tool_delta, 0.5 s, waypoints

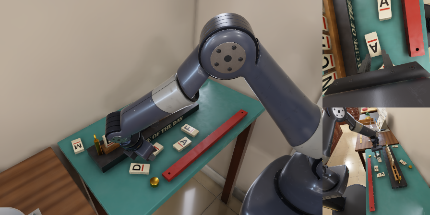R -67 601 490, 26 91 32, 76 1 -65, 33. Camera 626, -2 62 78, 100 3 0

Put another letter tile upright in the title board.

R594415385533463545489
